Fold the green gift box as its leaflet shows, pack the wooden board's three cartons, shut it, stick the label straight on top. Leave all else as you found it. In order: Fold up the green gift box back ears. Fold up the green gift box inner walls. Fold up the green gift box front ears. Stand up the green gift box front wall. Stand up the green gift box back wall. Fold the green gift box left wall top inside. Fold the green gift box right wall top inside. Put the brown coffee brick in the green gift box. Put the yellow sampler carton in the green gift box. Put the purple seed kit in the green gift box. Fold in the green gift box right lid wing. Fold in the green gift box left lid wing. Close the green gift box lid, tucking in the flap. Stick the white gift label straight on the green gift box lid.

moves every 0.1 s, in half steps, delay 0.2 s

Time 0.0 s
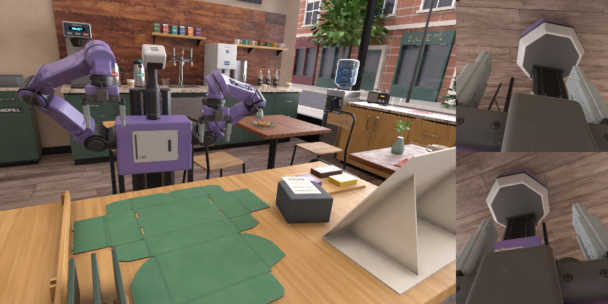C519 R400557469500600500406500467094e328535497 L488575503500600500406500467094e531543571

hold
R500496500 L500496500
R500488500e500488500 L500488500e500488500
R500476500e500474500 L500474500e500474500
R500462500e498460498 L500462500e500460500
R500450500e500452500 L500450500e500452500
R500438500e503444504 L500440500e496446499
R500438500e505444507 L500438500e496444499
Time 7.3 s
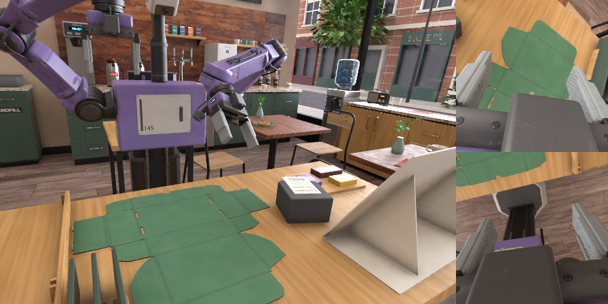C519 R428512423500600500409500458094e354489444 L506548402530563428432461437094e537494509

L408464445459550551500e519520496
L402466465469554550500e517518496
L399468484478558543500e509516493
L397474500489564537500e503512490
L401486519500566526500
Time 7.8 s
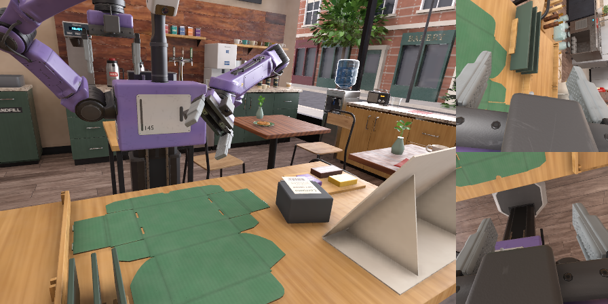C519 R428512423500600500409500458094e354489444 L486541387483537409441422479094e538498506

L413506535514564516500e496506485
L429530549524560505500e494504485
L452554558535554493500e492504485
L477570564545546484500e490504485
L503580565550538474500e490502487
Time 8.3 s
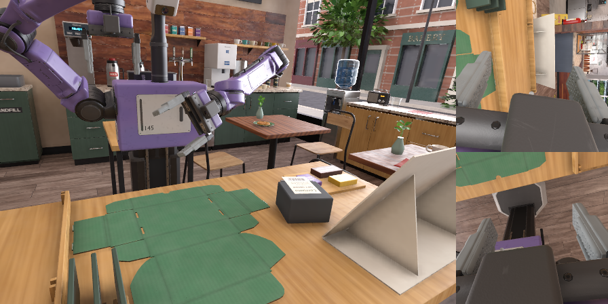C519 R428512423500600500409500458094e354489444 L466542393438537431449414499094e538499503

L530586565553528467500e490502487
L551588559552518459500e490500487
L569582554551508454500e490502487
L584574548547500450500e491500489
L593562541541496449500e491500489
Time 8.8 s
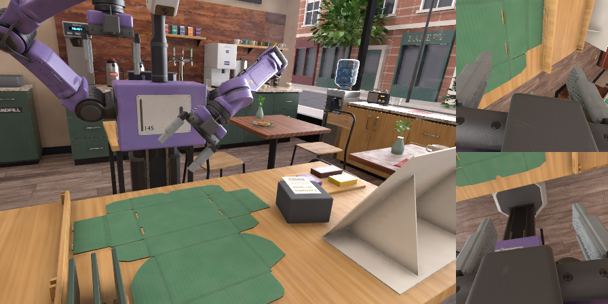C519 R428512423500600500409500458094e354489444 L469560407438571467430430483094e536500500

L596550533535492450500e491500489
L595538527531488452500e491500491
L590528522524486455500e491500491
L582518517520486458500e493500493
L573512514515488466500e495500495
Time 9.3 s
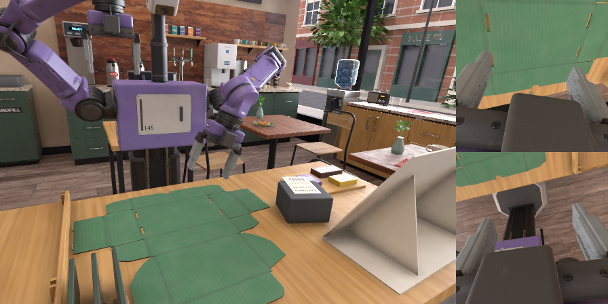C519 R428512423500600500409500458094e354489444 L490572415470595489413468464094e534500498

L559506510512490471500e495500495
L545502508507492479500e496500497
L527500506504496484500e496500497
L516500504
hold
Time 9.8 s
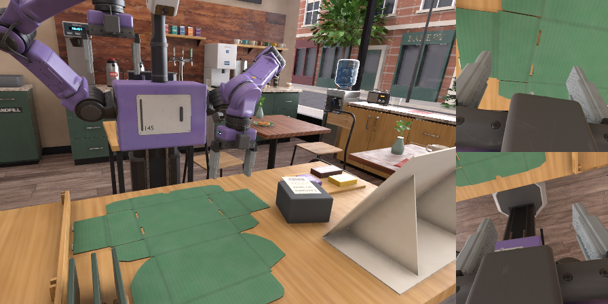C519 R428512423500600500409500458094e354489444 L503574418493600497411492454094e533500497

hold
hold
R520514456
R540532413500498498496
R551562388502498498500e553538435
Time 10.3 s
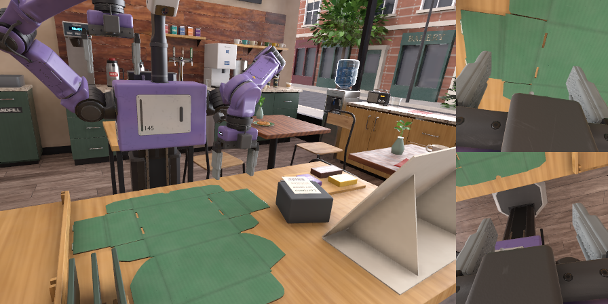C519 R428512423500600500409500458094e354489444 L505574418495600497411495454094e533500497

R549588392503498496500e542554429
R541610409e527566433
R530622423501496496500e516570442 L498500500
R526630439e509572449
R523636447499496496500e502574454
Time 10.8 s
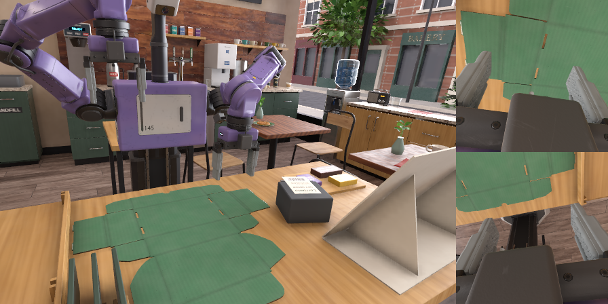C519 R438528401501600502410502457090e363497432 L505575418495600497411495454094e533500497

R522642455e499574460
R517644460501498496500e499574466
R515644466e502572470
R512636471501496496500e501568474
R509596481
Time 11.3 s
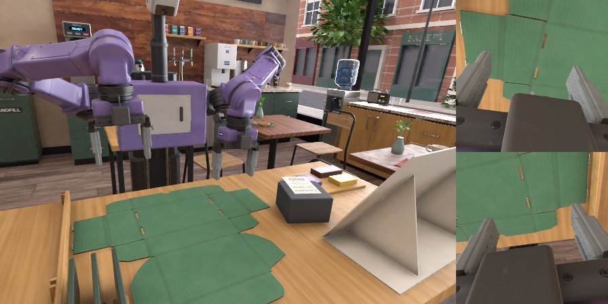C519 R443559390503600502411504455090e365513422 L505575418495600497411495454094e533500497

hold
hold
hold
hold
R500500500
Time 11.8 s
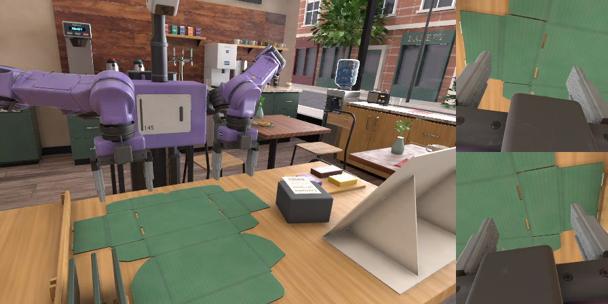C519 R444574387505600503412505453090e365522419 L505574418495600497411495454094e533500497

R502514484 L512512489
R504538456502500498500 L534536472500498502500
R505564434503500496473 L552562459499498504471
R506582426e530552484 L557582453
R507592436501500496463 L548594458497500504468
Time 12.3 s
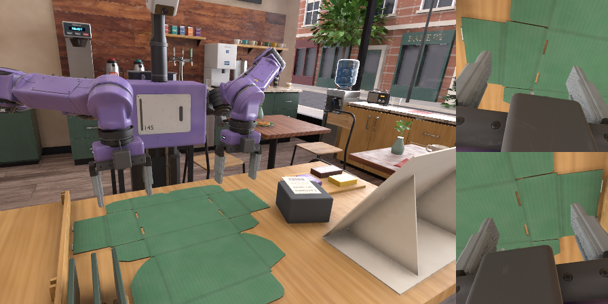C519 R445578382505600503412506454090e366524418 L508578416495600497412494454089e533501496

R504600454501500496500 L534600472497500504500e514564472
R501590474501500496500 L520590485e513556478
R501570490 L509568495498500502500
R500542498 L502540498
L500518500
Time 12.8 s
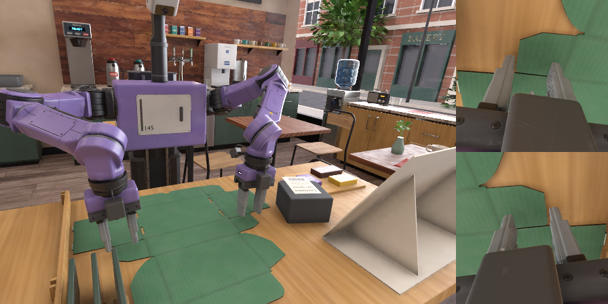C519 R446598371508600505412509454042e372535415 L517598408492600497412491453042e536515488

hold
hold
R507506505 L490504497
R517504508 L485504492
R524504513 L491502495
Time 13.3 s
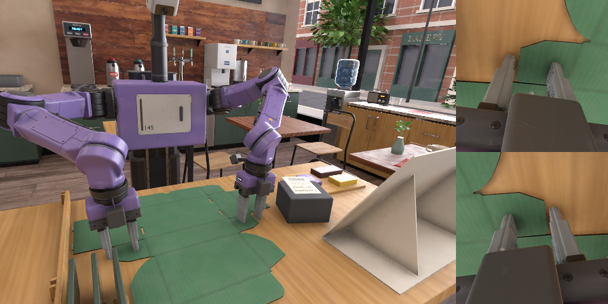C519 R446601371508600504412509453042e372537415 L517601408492600496412491454042e536517487

R530504514 L504502503
R532502516 L515502508
R536502519 L519502509
R530502516 L513502506
L506502503
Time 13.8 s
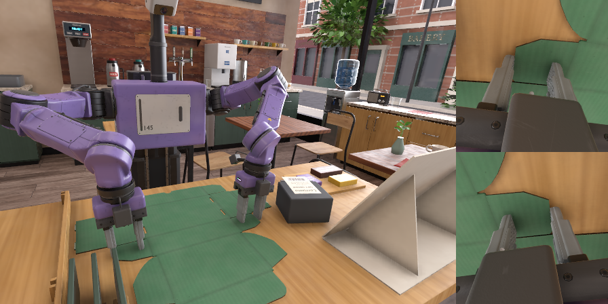C519 R449601372506600503412507454044e375536415 L517601408493600496412492454043e536517487

R515498508 L498498500
R513492508 L494492497
R513482508e500500500 L491482495
R513470510503500494500e498496500 L487470494
R517460512505500491500e496492501 L481458491497500508500
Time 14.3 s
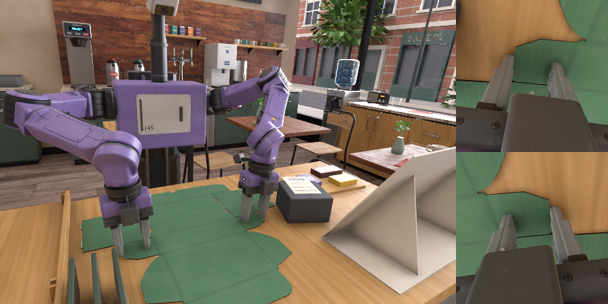C519 R451601373506600504412507454044e376535415 L520601409493600497412492453043e537516489

R522452515508500487500e496490501 L473450488494500513500
R534448519511500479500 L466448483489500523500
R543448524514500472500 L456450480486500528500
R553456527516500468500 L447456475484500532500
R558468532519498466500 L440466470483500534500
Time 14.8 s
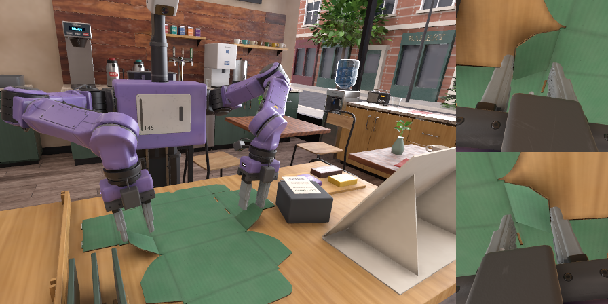C519 R454590375514599507412515455044e376533415 L517590408487599493413485454044e538514491

R560484532521498466500 L438482469483500536500e520528505
R558500532521498466489 L440500470483500534489e522538503
R557518530518500468500 L443518470485500534500e520546499
R557532530518500468500 L443532470486500532500
R551546525516500474500 L449544473486500528500
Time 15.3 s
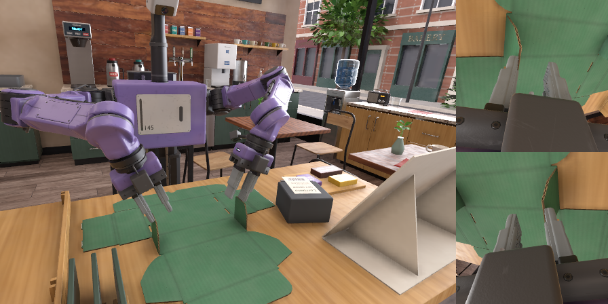C519 R466583381537591519420541457031e375534415 L505583402464591481419459458030e541516493

R543544522511500479500 L455542476489500521500
R536542521e510536501 L464542483492500513500
R528538518503500494500 L472540486
R519528511 L481528491
R508510503500500502500 L491512495500500498500
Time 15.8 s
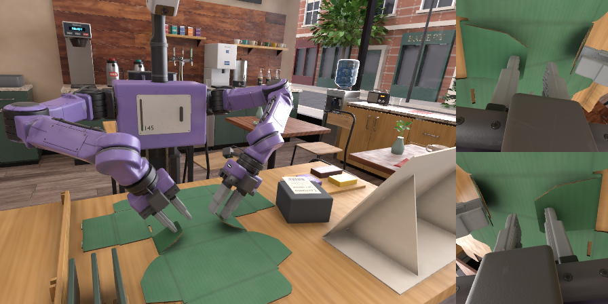C519 R476592387550582526427557462031e375543415 L495592397449582474427443462031e542526490

R496478497492500513500 L504478503508500485500
R487448494484500526500 L513448508514500472500
R473428488479500536500 L526426514519500462500
R458426484479500539500 L537424525519500460500e464432499
R430438493484500532500e483444506 L545436555516500468500
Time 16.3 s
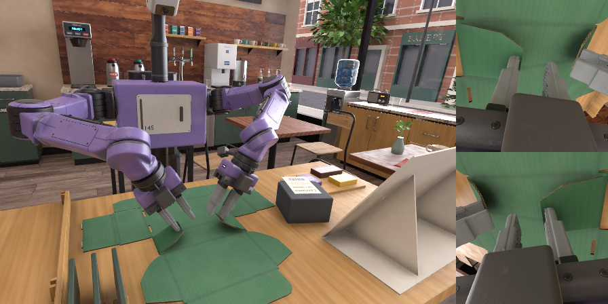C519 R476590387542588522422548459031e378541414 L494590396458588478422453459031e539523487

R404456505489500523500e438462508 L551456584513500478500
R381476514492500517500e404478511 L557476604510500485500
R375490515494500515505e399488517 L560490611508500487506
R374506509494500513500e400498521 L564504610508500487500
R376520504494500513505e406506524 L568518606508500487505
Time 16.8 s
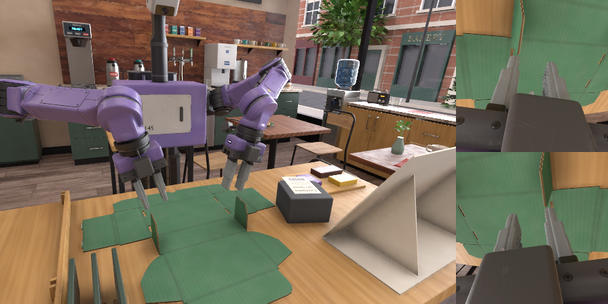C519 R458579387523597512415526455032e371529416 L505579411477596488415474455031e539509495

R379536500494500513500e412512526 L569534600510500487500
R383548498494500513500e422516528 L568548594510500487500
R398568496496500514500e434526525 L560568581510500487500
R418580495496500514500e455528518 L550580563508500487500
R452562496497500510500e477524509 L531564539
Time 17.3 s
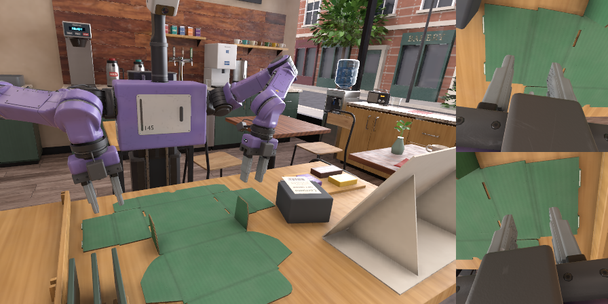C519 R431585387514599506412515454042e350530422 L520585434486599493413485454042e549506513

R478534497
hold
L500500502
hold
R500502498 L502504500
